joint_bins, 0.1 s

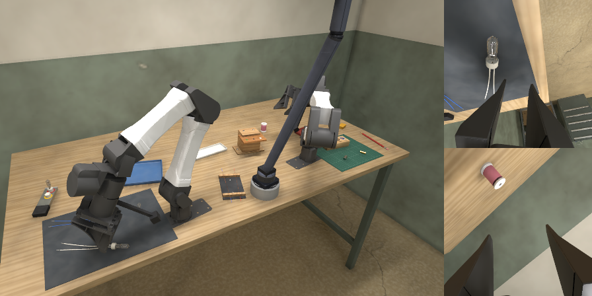R joints -48 -65 158 29 41 8, 266 -329 133, 94 10 -34, 10 85 51, 75. L joints -97 -25 141 37 83 -41, 23 534 52, 7 46 -89, -82 53 21, 33. Camera -570 601 660, 70 -50 -51, -58 -82 2

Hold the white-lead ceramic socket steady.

128 128 128 128 128 128 255 128 128 128 128 128 128 113
